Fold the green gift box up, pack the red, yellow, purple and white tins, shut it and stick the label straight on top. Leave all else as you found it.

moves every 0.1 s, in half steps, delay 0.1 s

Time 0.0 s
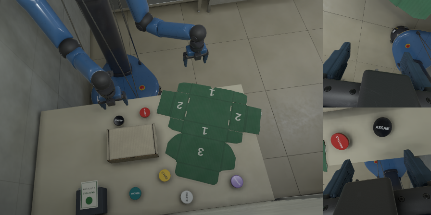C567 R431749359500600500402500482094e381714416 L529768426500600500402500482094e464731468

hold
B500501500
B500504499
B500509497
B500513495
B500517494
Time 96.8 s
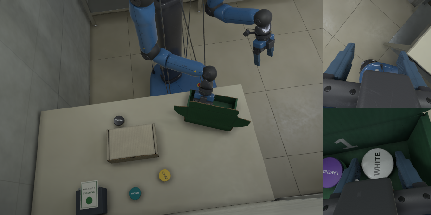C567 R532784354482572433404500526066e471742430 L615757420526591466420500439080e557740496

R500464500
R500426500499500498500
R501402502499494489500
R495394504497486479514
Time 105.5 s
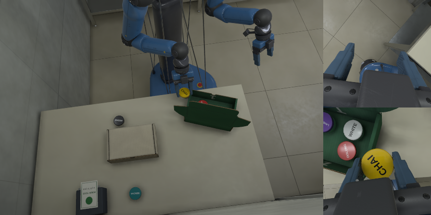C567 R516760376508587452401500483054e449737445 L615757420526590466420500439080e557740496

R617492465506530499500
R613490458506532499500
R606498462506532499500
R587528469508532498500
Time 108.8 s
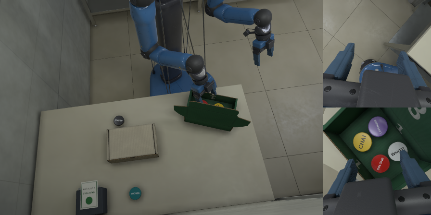C567 R540757366531591471431500427080e471742431 L615757420526591466420500439080e557740496

hold
R500500500
hold
R498500501
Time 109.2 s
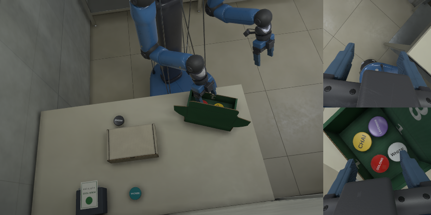C567 R541757366531591471432500427080e471742431 L616758420526591466420500439080e557740496

R498500501
hold
hold
B500501499
B500504493
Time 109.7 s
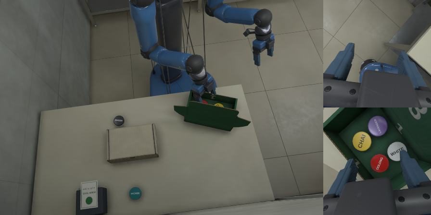C567 R540757366531591471432500427080e471741431 L615757420526591466420500439080e557740496

R500500500 B501510483
B501518472
B501525462
B502530452
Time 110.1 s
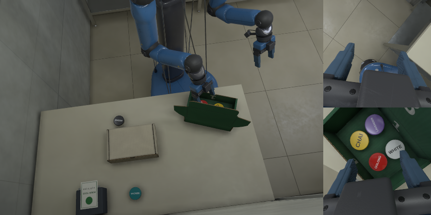C567 R538758366529591470428500431080e472741435 L616757416524590465417500444080e562740496

B503535444
B504539437
B504542431
B505544427
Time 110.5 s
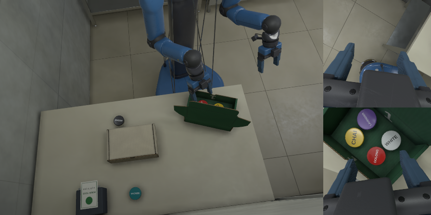C567 R534757370524591465417500444080e481741449 L619757406518590461409500458080e579740493

B505546425
B505547424
B505546425
B505544428
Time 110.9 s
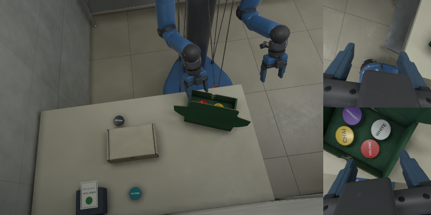C567 R528757375515591461407500465080e495741464 L619757390508591458402500481080e600740485

B504541432
B504538437
B503533445
B502528454
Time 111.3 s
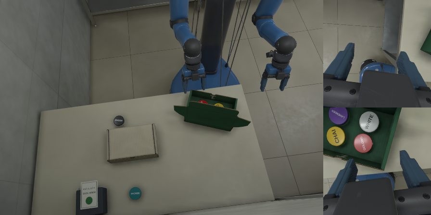C567 R524757380506591458401500485080e510741475 L617757376499591458400500502080e618740472

B501522464
B501516474
B501509484
hold
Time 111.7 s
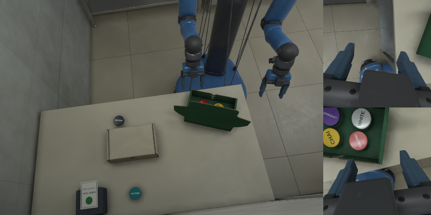C567 R523757384501591458400500497080e520741479 L614758368494591458401500514080e626740464

hold
hold
hold
hold
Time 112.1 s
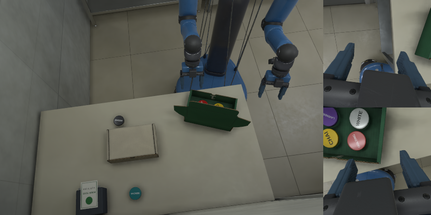C567 R522758384501591458400500498080e520741479 L613757368494591458401500515080e627740463

hold
hold
hold
hold
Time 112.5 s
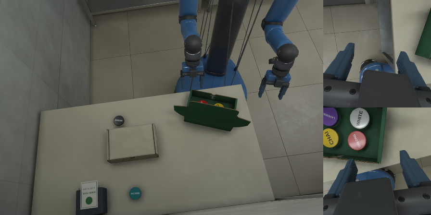C567 R522757384501591458400500498080e520741479 L613757368494591458401500515080e627740463

R500498500 L500496500
R500486500e500486500 L500486500e500486500
R500470500e500470500 L500470500e501468502
R500458500e500460500 L500458500e500460500
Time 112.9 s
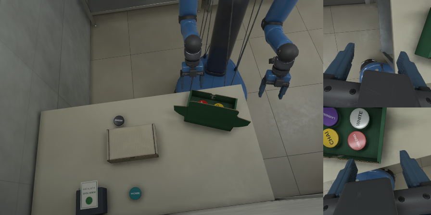C567 R522756384501591458400500498080e520740479 L613756368494591458401500515080e627739463

R501454502e499460498 L500456500e499460498
R501458502e500460500 L500458500e500460500
R500470500e500464504 L500470500e500464504
Re500480504 L500488500e500480504
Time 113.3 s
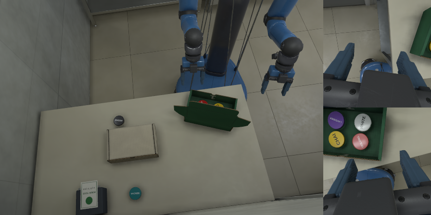C567 R522746384501591458400500498080e520731479 L613746368494591458401500515080e627730463

hold
hold
hold
hold
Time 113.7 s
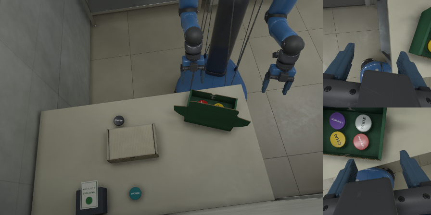C567 R522745384501591458400500498080e520729480 L613745368494591458401500515080e627728463

R470506493504484498470 L479496475501528497470
R439516485507466496500 L460494450501558497500
R429520481506460495500 L453494441501568497500
R430520479503458492500 L450496440501570497500
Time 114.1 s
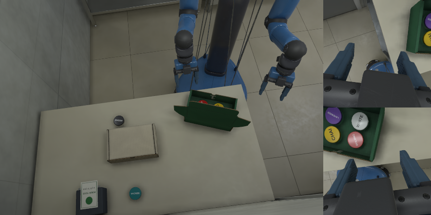C567 R514747382509592462402502481080e521729476 L608744361484591462409501542075e626729455

R433518477499456489500 L451494441499572498500
R438512473495454489500 L455492444497572499500
R451502459488446488500 L457492448496572502500
R467492442482440486500 L455494449498574505500
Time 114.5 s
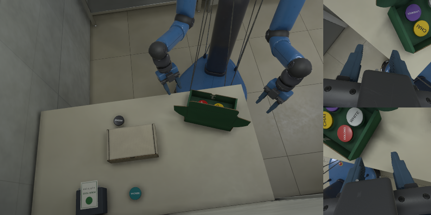C567 R499751376530589467415509448050e515728464 L597743348467591475445503584050e623728435

R483484433477434485500 L454494447500574509500
R496478428475432481500 L454492447501574511500
R502474430475436477500 L457492452499572516500
R501474437478442473500 L461492457498566519500
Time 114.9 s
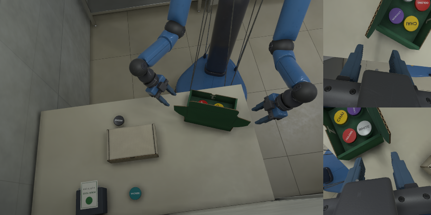C567 R496747361558577474453506412050e503722446 L586742336452588499500501600050e622722413

R501482462486462480500 L476494474498542514500
R501492488 L491496491
hold
L503496505
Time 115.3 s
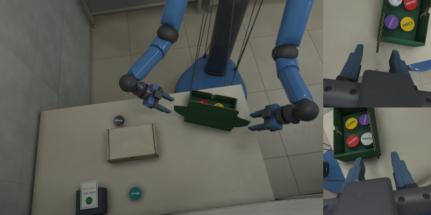C567 R496744353571568483475503403050e495714432 L582741331446584512525503597050e620715400

hold
R499502498500500500500 L500500500500500500500
R506510495 L493510499
R522524494 L482528504504500498500
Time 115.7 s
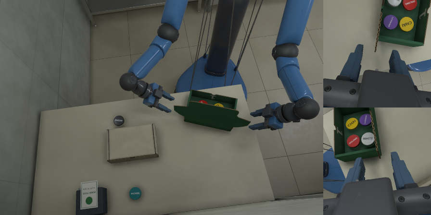C567 R497744354571568483475502403050e495714432 L582741331446584511525503597050e621716401

R537536493 L473544509507498496500
R540538491 L472548511508496498500
R534532492 L476540510506498499500
R516516497 L488520503
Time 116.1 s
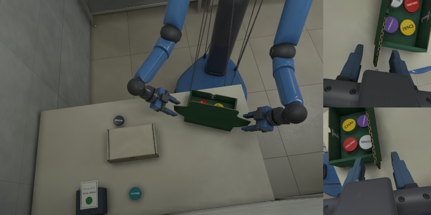C567 R504752352571568483475502403050e498715433 L576751333447584515524498597050e619716402

L498504501
R498500501
R501500502502500499460 L500498500500500500460
R501500502502500499460 L500498500500500500460
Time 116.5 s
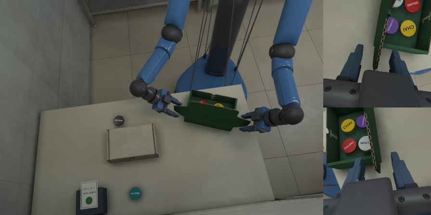C567 R505753351571568483475503403050e499716433 L575752333447584515524497597050e618716402

R500498500500500500460 L500498500500500500460
hold
R500500500500500500460
R500500500500500500473 L500500500500500500465
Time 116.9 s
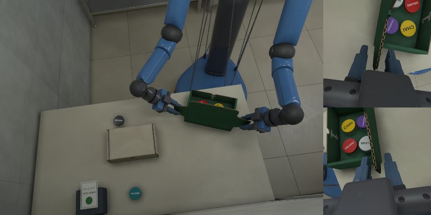C567 R505753351571568483475503403020e499716433 L575752333447584515524497597028e618716402

hold
hold
hold
hold
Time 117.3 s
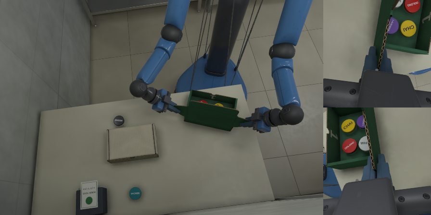C567 R505753351571568483475503403006e499716433 L575752333447584515524497597007e618716402

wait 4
R501498502 L501498502
hold
L501498502
hold
R500498500
R500498500500502500500 L501498502500498500500
R503498505500516500500 L501498506499486498500
R506498513501534502500 L501498511499470498500
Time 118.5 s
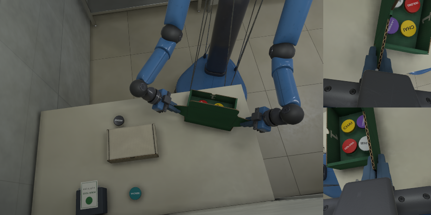C567 R505753351571568483474503403006e499716433 L576752333447584515523497597006e618717403

R509500518501552502500 L500498518499450498500
R513500522499566503500 L500498522501436497500
R520498523500574504500 L495498527501426497500
R523500520502580504500 L493500526500420496500
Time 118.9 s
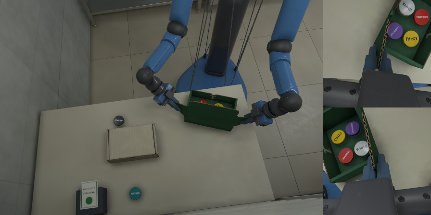C567 R507753355559569458440503420006e508724450 L576752336446584496488497599006e620723415

R525500515501580502500 L486500522498420496500
R528500511501580502500 L483500520498420496500
R528500507501576502500 L482500518501426497500
R526500503501568502500 L482500513501432497500
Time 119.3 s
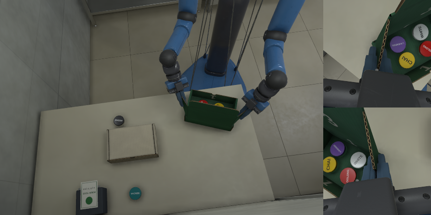C567 R512753358522571433405502470006e520729473 L574751342461585465432499573006e620728434

R524502499499564503500 L482500509499436498500
R522502496499560503500 L481500507499440498500
R518504500490546503500 L486504509492454502500
R512510510476524505500 L494510516477476507500
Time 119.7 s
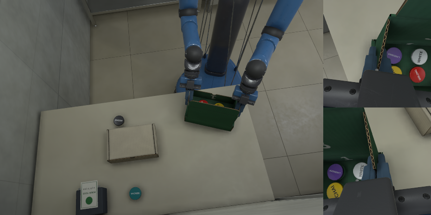C567 R517753359485571431402500520006e520729477 L570751344484585450405500531006e618728438

R508516521464506509500 L503514525465492510500
R506518526459500511500 L508518530461498510500
R505520524459500511500 L508518525461500510500
R504520518462500509500 L507520519464500509500
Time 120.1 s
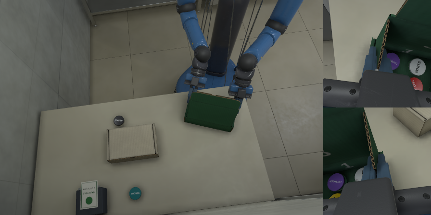C567 R519756362474550418405501531006e518728489 L570754349485569430402499520006e627729451

R503522512467500510500 L505520515466500508500
R503520510469498510500 L505518511470504506500
R499518512472496511500 L504516509470506503524
R500512509481496507500 L503510510481504503500
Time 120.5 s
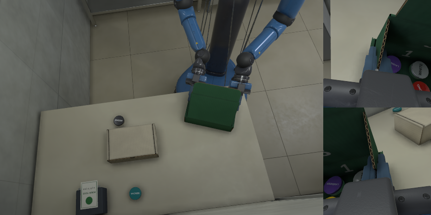C567 R520760366472524407404502529006e515727495 L571758352480547414402498522006e637727461

R500506504 L501504506492502502500
hold
R499500498500500500500
hold
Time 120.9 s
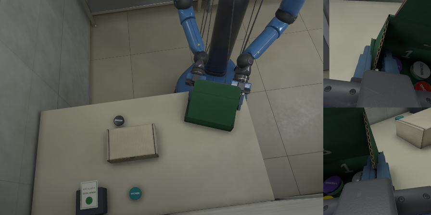C567 R520761367474516405404501527006e515727495 L571760353477539411403499524030e639727463

hold
hold
L501500502
L508486530
L520470568
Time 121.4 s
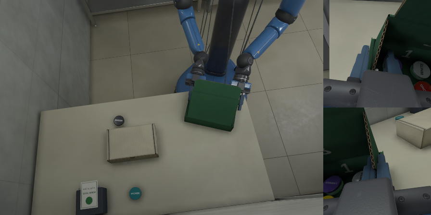C567 R520761367474515405404501527006e515727496 L571759354478539411403499524030e639727463

L546476567504498485500
R500500500 L574494537509494464530
L586498512513490454500
L584490499514488455500
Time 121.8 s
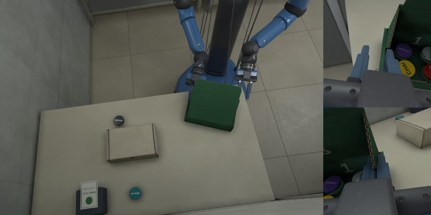C567 R520761367474516405404501527006e515727496 L584756366488546412403515521030e650723470

L557468484511492463500
L524446466510498471500
L500434455507502474500
L488432452508506476500
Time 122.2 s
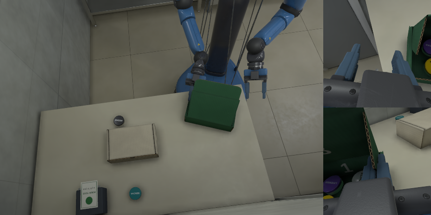C567 R520761367474516405404501527006e515727496 L593747361504554416410538520060e645724471

L480434454509510478500
L476434456510512480500
L466438463512520479500
L451444473513528476500
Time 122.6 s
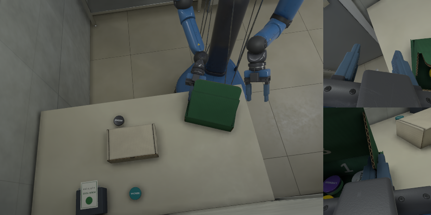C567 R520761367474516405404501527006e515727496 L589732351506559420419551531060e633728458

L436456487516536474500
L422470500519544471500
L417484512520550468500
L416492519522552467500
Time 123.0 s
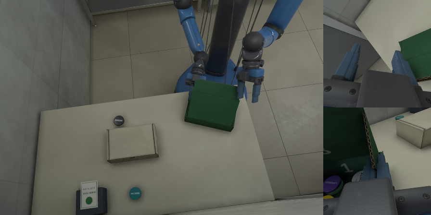C567 R520761367474516405404501527006e515727496 L574723349497569428445559559060e620729443

L415496522524556466500
L414496524525558465500
L417496525524560466500
L418496524523562469500
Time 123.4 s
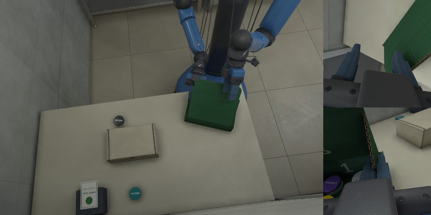C567 R520761367474516405404501527006e515727496 L554722355489583445493555584060e607726431

L444498518518546478500
L479498508
hold
hold
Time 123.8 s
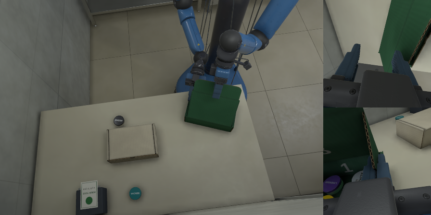C567 R520761367474516405404501527006e515727496 L545722358488589457522545587060e597721424

hold
L501500497500500500500
L503506505
L510522524503500501500
